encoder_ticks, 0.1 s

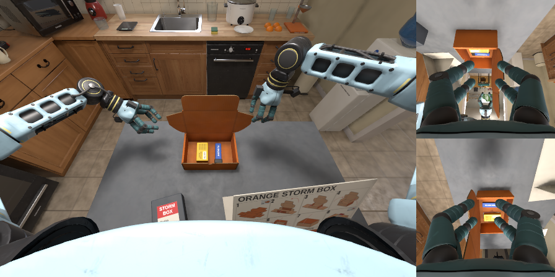R joints 105 49 -105 100 103 -80 -131, 486 -189 264, -1 10 -100, -100 0 1, 34, tips 19 -26 131, 19 24 130, -19 24 131, -19 -24 131. L joints 72 66 -83 91 -54 67 12, 484 222 212, -2 -70 -72, 100 -1 -2, 37, tips 19 27 130, 19 -27 130, -19 -27 130, -19 26 130. Torso joints 836. Base. Head 0 57. Camera 123 2 662, 54 0 -84, 0 -100 0
3244,2603,848,3186,3219,1134,559,34,19,-26,131,19,24,130,-19,24,131,-19,-24,131,2862,2800,1107,3081,1438,2808,2181,37,19,27,130,19,-27,130,-19,-27,130,-19,26,130,836,0,0,2048,2048,2700

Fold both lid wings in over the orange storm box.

3230,2511,850,3049,3241,1136,512,27,19,-24,131,19,22,130,-19,22,130,-19,-21,130,2815,2706,1154,2878,1591,2865,2031,31,19,25,131,19,-24,130,-19,-24,131,-19,24,130,838,0,0,2048,2047,2699
